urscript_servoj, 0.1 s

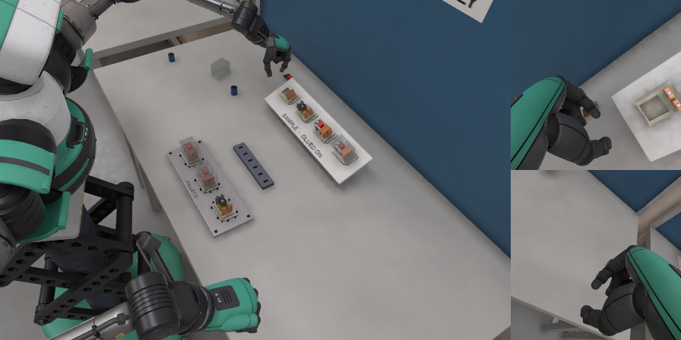R joints 91 112 -74 126 99 -60 -1, 378 -410 183, 0 0 -100, 96 26 0, 14, tips 15 26 124, 15 67 126, 7 44 74, -10 40 66, -21 39 59. L joints 115 55 -115 90 67 -61 65, 617 323 114, -1 0 -100, -93 -36 1, 16, tips 15 -25 125, 15 -69 125, 6 -43 74, -10 -40 66, -21 -39 60. Torso joints 256. Base. Camera 361 -641 846, 13 62 -77, 98 -18 2
servoj([1.5830, 1.9621, -1.2918, 2.1909, 1.7282, -1.0518, -0.0252]) # right
rq_move(218) # right
set_thumb([0.015, 0.026, 0.124]) # right
set_index([0.015, 0.067, 0.126]) # right
set_middle([0.007, 0.044, 0.074]) # right
set_ring([-0.010, 0.040, 0.066]) # right
set_little([-0.021, 0.039, 0.059]) # right
servoj([2.0008, 0.9611, -2.0121, 1.5750, 1.1694, -1.0585, 1.1261]) # left
rq_move(212) # left
set_thumb([0.015, -0.025, 0.125]) # left
set_index([0.015, -0.069, 0.125]) # left
set_middle([0.006, -0.043, 0.074]) # left
set_ring([-0.010, -0.040, 0.066]) # left
set_little([-0.021, -0.039, 0.060]) # left
set_torso([0.256])
set_base([0.000, 0.000, 0.0000])

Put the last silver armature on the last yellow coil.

servoj([1.5822, 1.9611, -1.2928, 2.1898, 1.7279, -1.0515, -0.0255]) # right
rq_move(219) # right
set_middle([0.006, 0.044, 0.074]) # right
set_ring([-0.010, 0.040, 0.065]) # right
servoj([1.9080, 0.9142, -1.9971, 1.3563, 1.2151, -0.9419, 0.9986]) # left
set_index([0.015, -0.068, 0.126]) # left
